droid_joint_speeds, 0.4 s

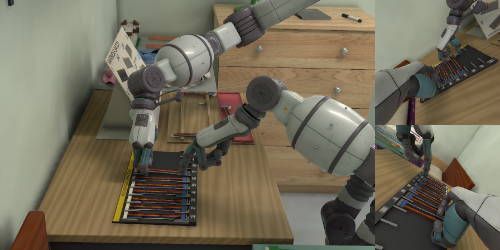R joints 64 21 -73 72 85 -49 -47, 693 81 12, 0 6 -100, 13 99 6, 8, tips 24 38 133, 26 77 136, 9 55 79. L joints 11 33 -22 127 9 -81 36, 512 199 77, -2 1 -100, -100 -2 2, 0, tips 44 -96 117, 40 -136 150, 7 -50 81. Torso joints 543. Base. Camera 594 1237 697, -1 -91 -42, -100 0 3

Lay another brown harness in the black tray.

[0.00, 0.00, 0.00, 0.00, 0.00, 0.00, 0.00, 0.90, 0.000, -0.007, -0.001, 0.000, 0.008, 0.000, 0.000, 0.000, 0.000, 0.00, 0.00, 0.00, 0.00, 0.00, 0.00, 0.00, 1.00, 0.000, 0.000, 0.000, 0.000, 0.000, 0.000, 0.000, 0.000, 0.000, 0.000, 0.000, 0.000, 0.000]
